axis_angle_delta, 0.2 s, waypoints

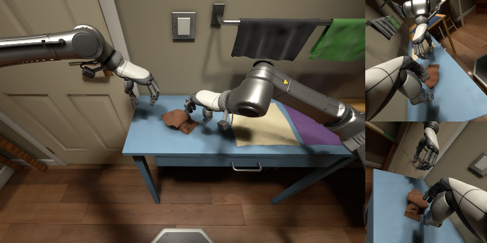R 525 -47 917, 19 19 -96, 68 68 27, 43, tips 14 22 134, 25 81 135, 6 82 135, -11 82 132. L 562 139 963, 0 0 -100, -8 100 0, 38, tips 14 -23 135, 25 -78 135, 7 -78 135, -11 -78 132. Base. Head 0 48. Camera 134 0 1329, 67 0 -75, 0 -100 0

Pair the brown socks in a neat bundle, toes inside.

right position: 1.9 2.1 -0.9; rotation: 0.41 -0.37 0.84 1.2; gripper: 4.4; thumb: 0.0 -0.1 0.0; index: 0.0 -0.1 0.0; middle: 0.0 0.0 0.0; ring: 0.0 -0.2 0.0
left position: 0.0 0.0 0.0; gripper: 3.9; thumb: 0.0 0.0 0.0; index: 0.0 0.0 0.0; middle: 0.0 0.0 0.0; ring: 0.0 0.0 0.0
base: 0.0 0.0 0.0
